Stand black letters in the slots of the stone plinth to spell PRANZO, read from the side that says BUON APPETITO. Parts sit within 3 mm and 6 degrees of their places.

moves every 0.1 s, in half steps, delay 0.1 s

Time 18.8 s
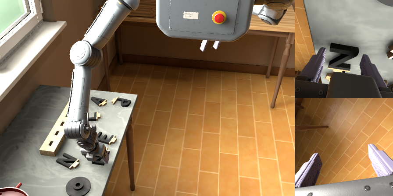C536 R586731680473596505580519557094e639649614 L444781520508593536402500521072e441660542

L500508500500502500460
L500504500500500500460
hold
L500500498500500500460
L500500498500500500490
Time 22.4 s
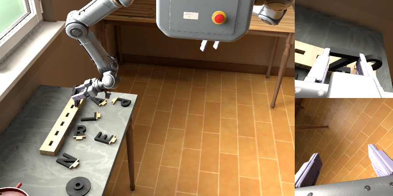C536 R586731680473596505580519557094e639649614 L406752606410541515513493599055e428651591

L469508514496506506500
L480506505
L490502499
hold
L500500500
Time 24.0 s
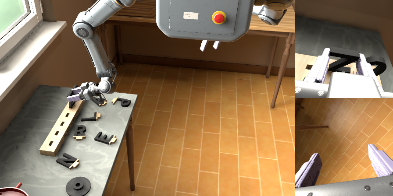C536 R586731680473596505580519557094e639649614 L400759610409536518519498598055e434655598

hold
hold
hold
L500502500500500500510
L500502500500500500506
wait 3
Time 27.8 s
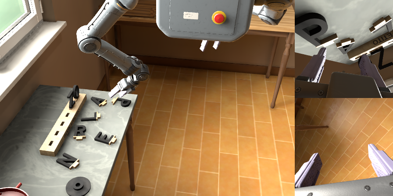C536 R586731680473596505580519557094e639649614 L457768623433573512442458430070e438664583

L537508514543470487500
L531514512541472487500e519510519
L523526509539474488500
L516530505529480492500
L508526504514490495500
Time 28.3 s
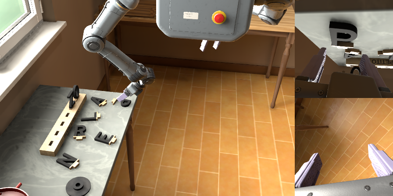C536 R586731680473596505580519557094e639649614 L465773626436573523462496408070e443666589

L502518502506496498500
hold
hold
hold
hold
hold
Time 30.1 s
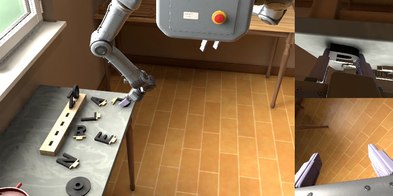C536 R586731680473596505580519557094e639649614 L466782626436573524464499407053e451671589

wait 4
L500488500
L498476500502498498500
L490466493510490497500
L485460485520480495500
L478468471531470492500
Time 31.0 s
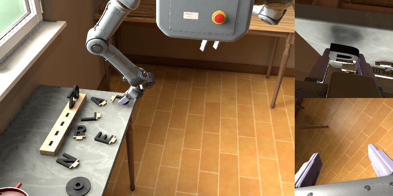C536 R586731680473596505580519557094e639649614 L465776625436573524470505405053e447669589

L468480462537462490500
L459488451537460490500
L453490447539460488500
L451488445539460488500
L453488445539460490500
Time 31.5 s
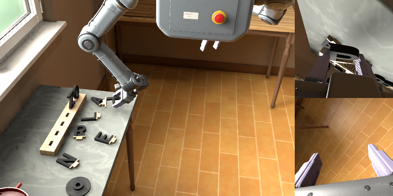C536 R586731680473596505580519557094e639649614 L455771612435571526507540409053e440664586

L453488443539460490500
L453490443539460490500
L451488445539460490500
L453488445539460488500
L453488445539460488500
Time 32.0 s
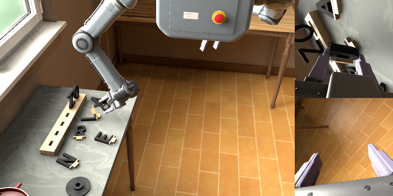C536 R586731680473596505580519557094e639649614 L442768597431568526543567439053e436662580

L451488443539460490500
L453490445539460490500
L453490445539460488500
L453488445539460488500
L453488443539460488500
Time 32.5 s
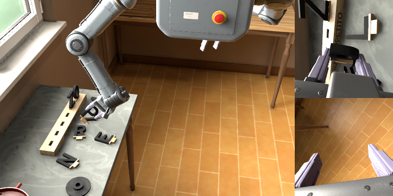C536 R586731680473596505580519557094e639649614 L429765581429566524565575488053e432658567

L453488443539460488500
L453488443539460490500
L453488443539460490500
L455490443539460488500
L453488443539460488500
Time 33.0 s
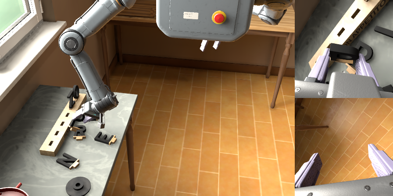C536 R586731680473596505580519557094e639649614 L416761565427565520567562541053e428651555

L453488445539460488500
L453488445539460488500e488468473
L453488443539460488500e490468473
L455490445539460488500e492468469
L457490445539460488500e496472470
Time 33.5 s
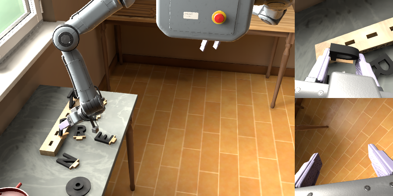C536 R586731680473596505580519557094e639649614 L403758550427566517548532581053e425642546

L457492455539460488500
L458498467535462490500
L457504483524474494500
L460508494514486495500
L470506500506492498500
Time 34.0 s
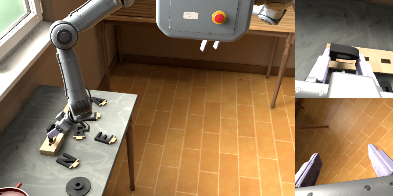C536 R586731680473596505580519557094e639649614 L391758541428568514521502598053e424636539

L482504503
hold
hold
L500500500
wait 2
L500504500502500498500
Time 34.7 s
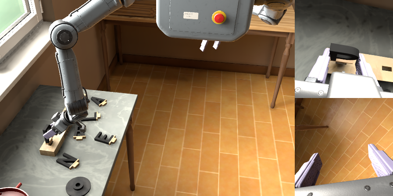C536 R586731680473596505580519557094e639649614 L387759541428568514519501598053e424636539

L502510500
L502512502
L500510502
L498510500
L500514500
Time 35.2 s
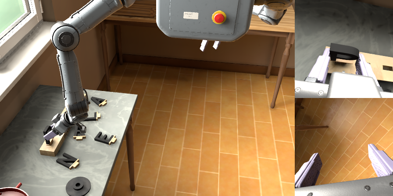C536 R586731680473596505580519557094e639649614 L388761541428568514519499598053e425637538

L500514500
L500512500
L500508500
hold
hold
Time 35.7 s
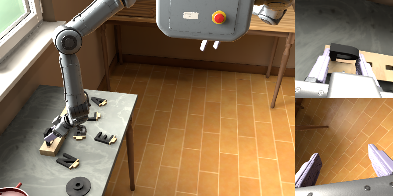C536 R586731680473596505580519557094e639649614 L388764541428568514519500598053e427640537

L500502500500500498510
L500502500500500498506
hold
hold
hold
hold
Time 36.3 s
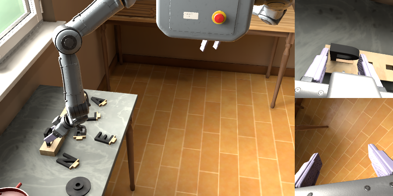C536 R586731680473596505580519557094e639649614 L388764541429569514519500598059e427640537

L506498498
L514494497
L526492496498504498500e494494504
L538490496494508496500e487488509
L540494504485516487500
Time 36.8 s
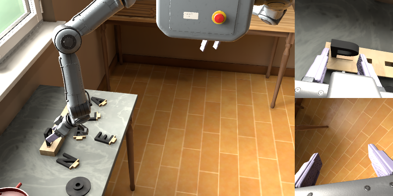C536 R586731680473596505580519557094e639649614 L391763541429569515520500598059e426639538

L535502516475526478500e461464548
L528508530470532472507e453464583
L526512540466534472500e456464595
L523514542466536472500e467466584
L526514540466536470500
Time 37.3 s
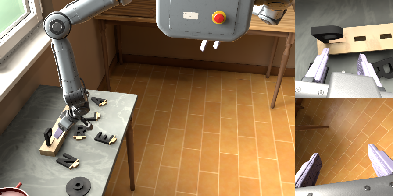C536 R586731680473596505580519557094e639649614 L400764546448584512545515588059e417631553

L524514538464534470500
L525512542464534470500
L526512540464534470500
L524512538466534470500
L524510540466534470500
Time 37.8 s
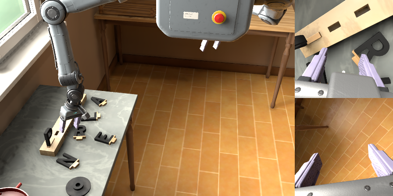C536 R586731680473596505580519557094e639649614 L407767557475597495576523561066e412625570

L524508540464534470500
L524508538464536470500
L522510535466536470500
L518516529468532472500
L513526521470530474500
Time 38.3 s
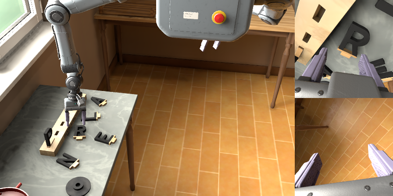C536 R586731680473596505580519557094e639649614 L413770567496595468596512525066e414630577

L511528511477522481500
L508524506487512489500
L500516500
L500508500
hold
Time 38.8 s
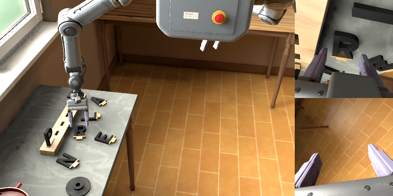C536 R586731680473596505580519557094e639649614 L416776570504588452600500507066e422644582

hold
L500518502500502500500
L502534500500504500500
L506530498
L500518500500502500460
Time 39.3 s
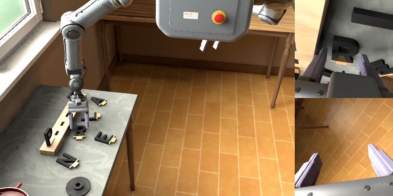C536 R586731680473596505580519557094e639649614 L416780570503587452600500506066e425649582

L496510502500500500460
L500506500500500500460
hold
L500500500500500500460
L500500500500500500490
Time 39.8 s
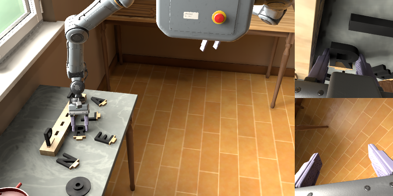C536 R586731680473596505580519557094e639649614 L416783570503587452600500505053e427652583

L500500500500500500490
L500500500500500500490
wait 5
L500488500
L498476500502498502500
L492466500509492509500
L492460498519484517500
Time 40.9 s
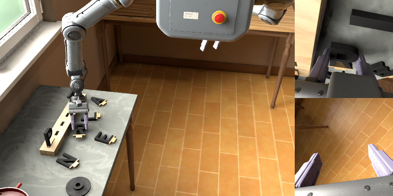C536 R586731680473596505580519557094e639649614 L416780570502588453600501506053e425649582

L490466495529478524500
L486478493534472528500
L485484491538470530500
L483484489538470532500
L481482489538470532500
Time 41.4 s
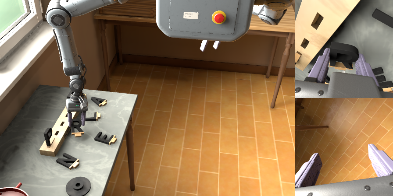C536 R586731680473596505580519557094e639649614 L412772568486597479592521533053e414631575

L479482487538470532500
L477480485538470532500
L477480485538470532500
L477480485538470532500
L477478483538470534500
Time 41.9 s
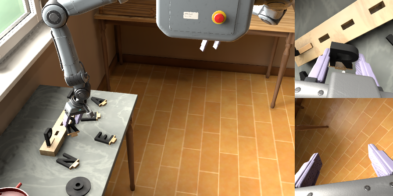C536 R586731680473596505580519557094e639649614 L406766565459591505569528567053e413627567

L477478481538470534500
L477476481538470534500
L479476481538472534500
L479478483536472534500
L477482487536472532500
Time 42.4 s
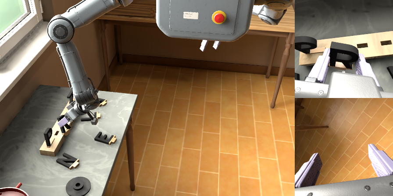C536 R586731680473596505580519557094e639649614 L400760560429569518538516591053e419637553

L473486490534474530500
L468496496523482523500
L466504502513488513500e520526497
L470506506508494506500e506510504
L480504503
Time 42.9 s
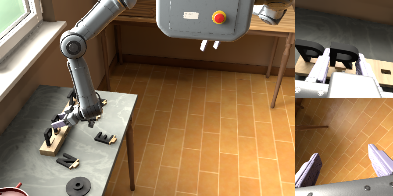C536 R586731680473596505580519557094e639649614 L392758558414548516519500598053e430650546

L494504500
hold
L500500502
hold
hold
hold
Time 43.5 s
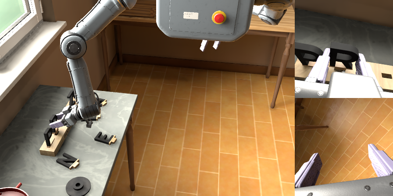C536 R586731680473596505580519557094e639649614 L390758559414548516519500598053e430650546

L500506500
L500510500498502500500
L502510500
L500510500
L500510500
L500512500
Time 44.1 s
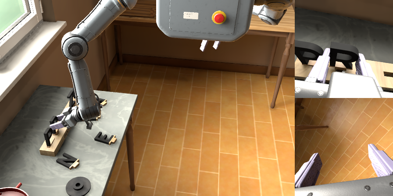C536 R586731680473596505580519557094e639649614 L390760558414548517520501598053e431652546

L500514500
L500512500
L500508500
hold
L500502500500500500500
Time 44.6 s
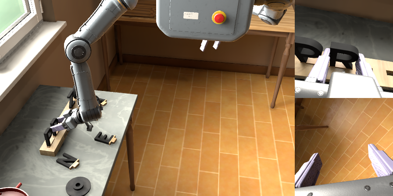C536 R586731680473596505580519557094e639649614 L390763558414548517519501598053e434654546

hold
L500502500500500500510
L500502500500500500506
hold
hold
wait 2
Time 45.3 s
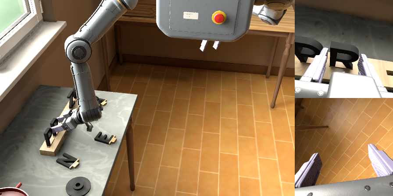C536 R586731680473596505580519557094e639649614 L390764558414548517519500598060e434654546

L502498500
L510496499
L520494497
L534492500496502494500
L543492511495504488500
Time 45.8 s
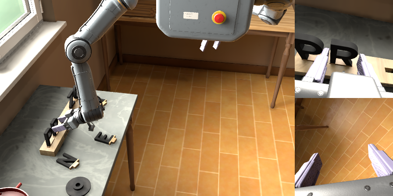C536 R586731680473596505580519557094e639649614 L393763558414549517519501598059e434654545

L538498530491506479500
L533506552486510469488e446444533
L531510578484512463500e441434542
L532514594484510461500e449436543
L536518598484510461500e461446542
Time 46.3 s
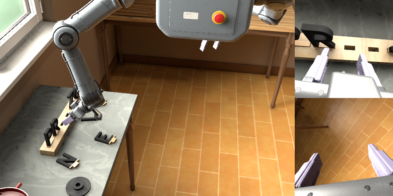C536 R586731680473596505580519557094e639649614 L404764572431571516528505596059e423643551

L536516598484512461500e471458540
L534514598482512461500e480470539
L534514596482510461500e488486539
L536512596482510461500e495502542
L534512596482510461500e503516542
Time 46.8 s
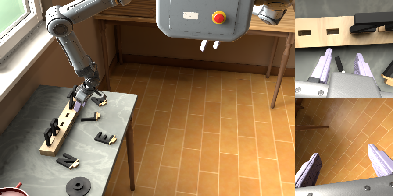C536 R586731680473596505580519557094e639649614 L413768599462592510541507591047e416634562

L534510596484510461500e511530545
L534510594484510461500e519540551
L535510588482512461500
L533512582482512463500
L528522564484510465500
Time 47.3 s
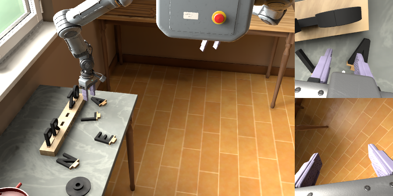C536 R586731680473596505580519557094e639649614 L422771624498600497553504585047e420643576

L523530546486508469500
L514528527491504481500
L505520514497502492500
L498512500
hold
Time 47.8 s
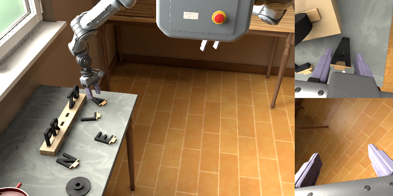C536 R586731680473596505580519557094e639649614 L427777633518598488557500582047e433655594

hold
hold
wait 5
L500518500
L500532502
L504532502
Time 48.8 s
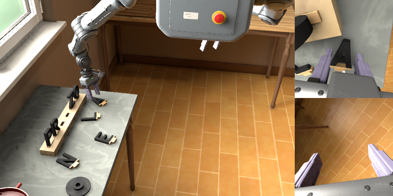C536 R586731680473596505580519557094e639649614 L426779633517598488557500582047e434657595

L500522500
hold
hold
hold
L500500502500500500497
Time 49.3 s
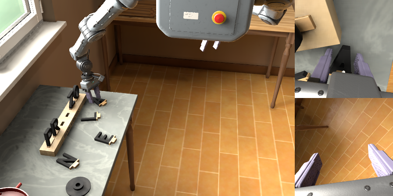C536 R586731680473596505580519557094e639649614 L427784633517598488557500582047e440660600

hold
hold
hold
L500500498500500500497
hold
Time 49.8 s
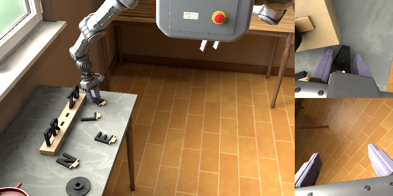C536 R586731680473596505580519557094e639649614 L427784633517598488557500582044e440660601

L500500500500500500497
hold
L500500500500500500497
hold
L500500500500500500497
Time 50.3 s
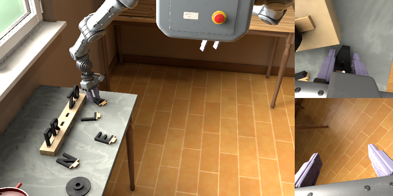C536 R586731680473596505580519557094e639649614 L427784633517598488557500582035e440660600

hold
L500500500500500500497
L500500500500500500497
L500500500500500500497
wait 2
L500490500
L498476498502500502500
L493466490505498510500
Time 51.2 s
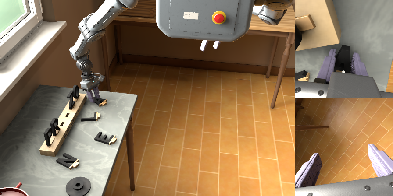C536 R586731680473596505580519557094e639649614 L427783633517598488557500582034e439659599

L489458483507496518500e443468414
L484458475510494527500
L476462464516492537500
L473464446519490543500
L470464432521490545500
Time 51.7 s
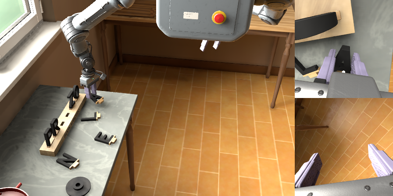C536 R586731680473596505580519557094e639649614 L422772628496600497553505585034e424649578

L467466426521490545500
L467468426521490547500
L467470424521490547500e487470479
L467472424521490545500e494486498
L466474430519490545500e504510502
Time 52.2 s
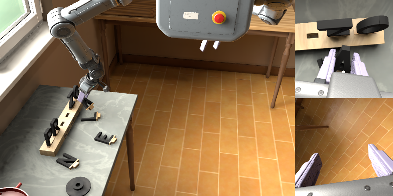C536 R586731680473596505580519557094e639649614 L414763608453587513541509591034e417636564

L470478432517490543500e516536507
L470482432517490541500
L470482434519490543500
L470484434519492545500
L474488440517492543500e575596515
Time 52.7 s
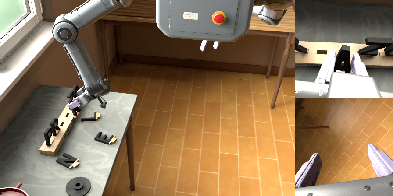C536 R586731680473596505580519557094e639649614 L405757587421558519528507596034e422646566

L471492452519490545500e583594515
L468498474519492541500e573574511
L466506494514496527500e542538499
L464506502507498514500e515512489
L472506502502498506497e503502488
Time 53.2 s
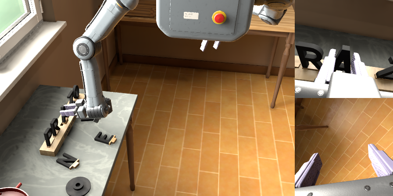C536 R586731680473596505580519557094e639649614 L396755576405524519519500598034e439665568

L486506503e498498494
hold
hold
hold
hold
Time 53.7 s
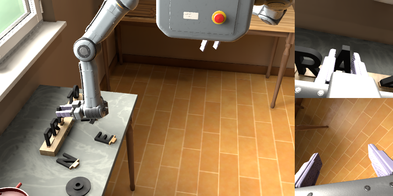C536 R586731680473596505580519557094e639649614 L392756576404521518518500598034e439665566

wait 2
L502504500500502500500
L502508500
L502510500500502500500
L500510500
L500512500
